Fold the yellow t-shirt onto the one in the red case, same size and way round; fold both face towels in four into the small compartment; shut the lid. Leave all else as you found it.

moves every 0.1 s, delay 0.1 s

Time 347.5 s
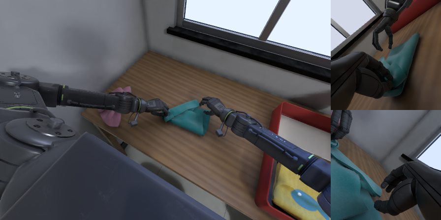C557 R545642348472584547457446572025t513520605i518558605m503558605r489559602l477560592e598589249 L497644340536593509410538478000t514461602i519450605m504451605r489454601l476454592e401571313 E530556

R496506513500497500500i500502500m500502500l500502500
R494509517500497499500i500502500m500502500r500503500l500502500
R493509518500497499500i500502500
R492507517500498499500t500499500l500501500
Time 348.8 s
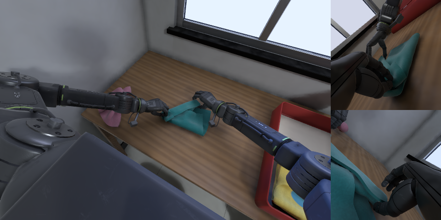C557 R540646360470584545452446569031t512517605i518562605m503561605r489562602l477563592e585589262 L497644340536593509410538478000t514461602i519450605m504451605r489454601l476454592e401571313 E530556

Rt501508499i500497500m500498500r500494500l500495500
R501498498t500503500i500498500r500498500l500498500
R501498498499500501500t500505500i500496500m500495500r500495500l500495500
R501497498t500503500i500496500m500495500
Rt500504500i500496500m500495500r500494500l500495500
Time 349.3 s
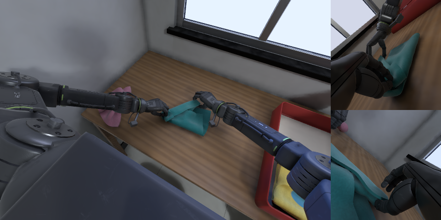C557 R540646360470584545453446569024t513522604i518559605m503559605r489558602l477559592e586589261 L497644340536593509410538478000t514461602i519450605m504451605r489454601l476454592e401571312 E530556

R500497498t500504500i500496500m500495500l500496500
Ri500496500m500496500
Ri500496500m500497500
Rt500507498i500496499m500498499r500496500l501496500
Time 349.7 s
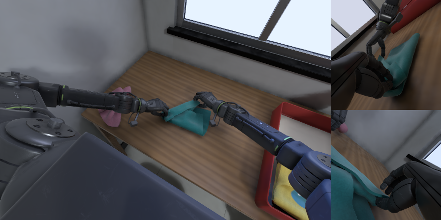C557 R540645359469584545453446570014t513527604i518554605m503552605r489552602l476553592e586588262 L497644340536593509410538478000t514461602i519450605m504451605r489454601l476454592e401571312 E530556

Rt501517494i500492497m500495498r500495500
Rt502523490i499489496m500494497l500496500
Rt502517492
R500498498
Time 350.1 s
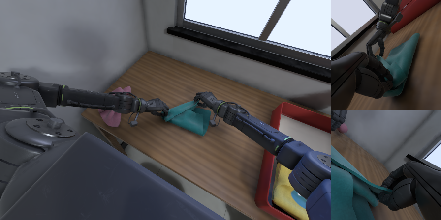C557 R540645359469584545453446570000t513536602i518549604m503548604r489547603l477549592e586588262 L497644340536593509410538478000t514461602i519450605m504451605r489454601l476454592e401571312 E530556

Rm500497499
Rt502514494i500491497r500499500l500499500
hold
Rm501496499
Rt502515493i500489496r500499500l500499500
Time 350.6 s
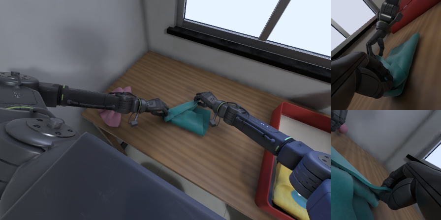C557 R540645359469584545453446570000t513538602i517550604m503547604r489546602l476547592e586588261 L497644340536593509410538478000t514461602i519450605m504451605r489454601l476454592e401571312 E530556

Rr500498500
Rm500495499l500499500
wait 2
Rt502516493l501499500
R502494499 L501495499500501500500
R505486499499501499500 L504487498500502499500
R509473499498502498500t502516492i498488496m500495498r500499500l500499500 L509475497500504498500
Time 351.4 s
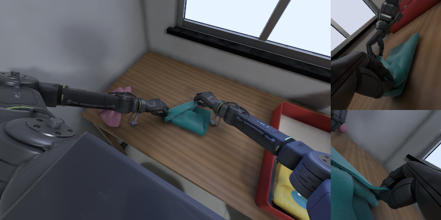C557 R540645359469584545453446570000t513538602i518549604m503546605r489544602l477546592e587588261 L497644340536593509410538478000t514461602i519450605m504451605r489454601l476454592e401571313 E530556

R513461498496502497500 L513463495500507498500
R516452498496502497500 L516455493500508498500
R518448497495502497500i500487496m501495498r500499500l500499500 L516451493500509498500
R518447496495502497500 L516452491500509498500
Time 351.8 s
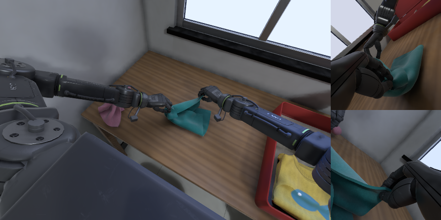C557 R544633359473586542453450573000t513538602i517549605m503546605r489543602l477545592e594576262 L501633339539592507410540484000t514461602i519450605m504451605r489454601l476454592e403562317 E530556

R517446495495502497500i500487495 L516453491500509498500m500505498
R517446494496501497500t502518491m500494497r500499500l500499500 L516454490500508498500
R517447493496501498500 L516454491500508498500
R517447492496501498500 L516454490500508498500l500501500
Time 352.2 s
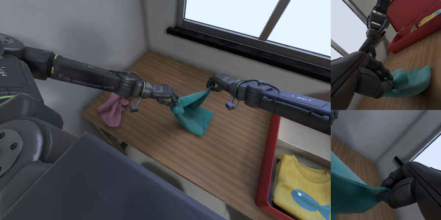C557 R550615358477589539453455576000t513538603i518548605m504545605r489542602l477544592e600555263 L507617336542591503409542493000t514461602i519450605m503451605r489454601l476454592e405549321 E530556

R517447492496501498500 L516454490500508499500
R517446492496501498500 L516455490500508499500
R517446492497501498500 L515455490500508499500
R517447492497501498500 L515455489500508499500e506485501
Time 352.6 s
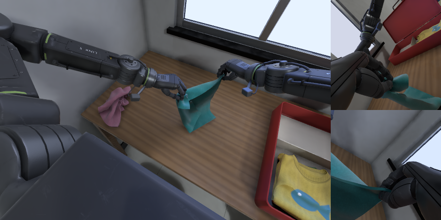C557 R556597355479591535454459579000t513538603i518548605m503545605r489542602l477543592e601534260 L512601333544590499410544502000t514461602i519451605m503451605r489454601l476455592e407538322 E530556

R517447492496501497500 L516455489500508499500i498510496e505488501
R515451493496501497500 L515459490500507499500e506492502
R512460494497501498500 L512466492500506499500e504495502
R508472496498501499500 L508476494
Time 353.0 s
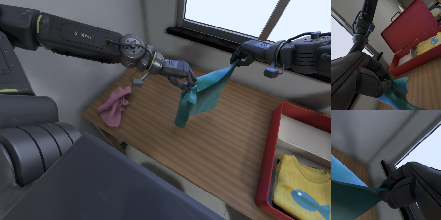C557 R561580353482593532454464581000t513538603i518548605m503545605r489542602l477543592e596515256 L517586330544590495411544511000t514459601i518454604m503451605r489454601l476455592e409533322 E530556

L504487496500502499500i499510496m501506498
hold
hold
hold
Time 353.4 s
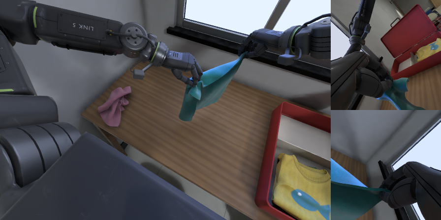C557 R564573352483594530454466582000t513538603i518548605m503545605r489542602l477543592e593509254 L520580329545589493412545514000t514459601i518454604m503451605r489454601l476455592e410532322 E530556

hold
hold
hold
hold
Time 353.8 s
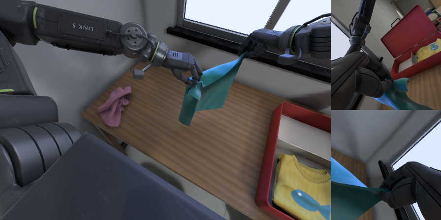C557 R563573352483594530454466582000t513538603i518548605m503545605r489542602l477543592e593508254 L519580329545589493412546514000t514459601i518454605m503451605r489454601l476455592e410532322 E530556

hold
hold
hold
hold
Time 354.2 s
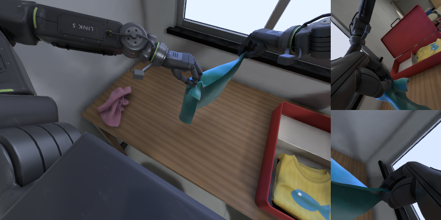C557 R563573352483594530454466582000t513538603i518548605m503545605r489542602l477543592e593508254 L519580329545589493412546514000t514459601i518454605m503451605r489454601l476455592e410532322 E530556

hold
hold
hold
hold
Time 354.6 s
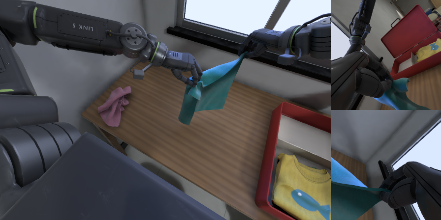C557 R563573352483594530454466582000t513538603i518548605m503545605r489542602l477543592e593508254 L519580329545589493412546514000t514459601i518454605m503451605r489454601l476455592e410532322 E530556

hold
hold
hold
hold
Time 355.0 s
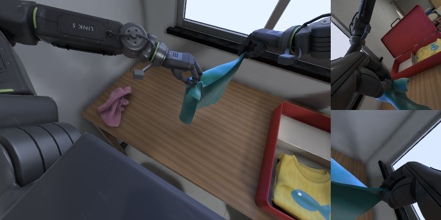C557 R563573352483594530454466582000t513538603i518548605m503545605r489542602l477543592e593508254 L519580329545589493412546514000t514459601i518454605m503451605r489454601l476455592e410532322 E530556

hold
hold
hold
hold
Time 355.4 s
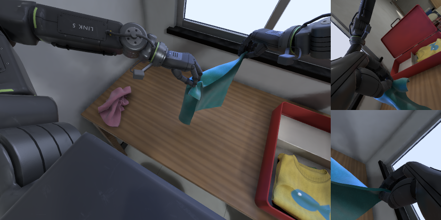C557 R563573352483594530454466582000t513538603i518548605m503545605r489542602l477543592e593508254 L519580329545589493412546514000t514459601i518454605m503451605r489454601l476455592e410532322 E530556

hold
hold
hold
hold
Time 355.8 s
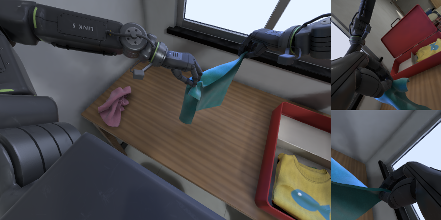C557 R563573352483594530454466582000t513538603i518548605m503545605r489542602l477543592e593508254 L519580329545589493412546514000t514459601i518454605m503451605r489454601l476455592e410532322 E530556

hold
hold
hold
hold
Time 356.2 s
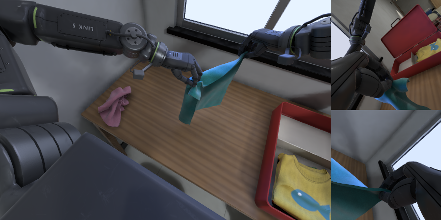C557 R563573352483594530454466582000t513538603i518548605m503545605r489542602l477543592e593508254 L519580329545589493412546514000t514459601i518454605m503451605r489454601l476455592e410532322 E530556

hold
hold
hold
hold
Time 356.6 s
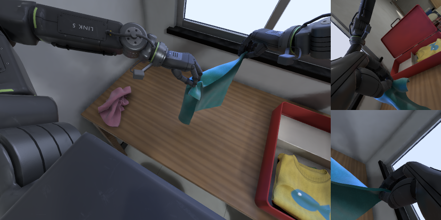C557 R563573352483594530454466582000t513538603i518548605m503545605r489542602l477543592e593508254 L519580329545589493412546514000t514459601i518454605m503451605r489454601l476455592e410532322 E530556

hold
hold
hold
hold
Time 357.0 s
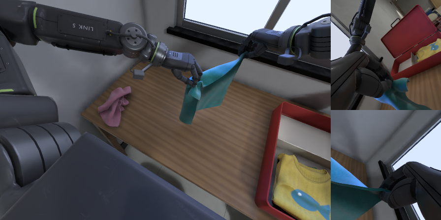C557 R563573352483594530454466582000t513538603i518548605m503545605r489542602l477543592e593508254 L519580329545589493412546514000t514459601i518454605m503451605r489454601l476455592e410532322 E530556

hold
hold
hold
hold
